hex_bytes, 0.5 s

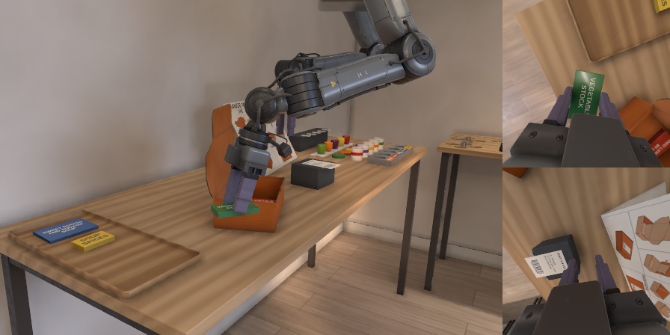R 123 224 1416, 0 100 1, -76 0 65, 34. L -29 279 814, -27 96 -12, -38 1 93, 50. Base. Camera 402, 0 24 97, 100 -2 0

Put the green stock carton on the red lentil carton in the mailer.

800800800800800800A3C4FFCC472172F807A82808800800800
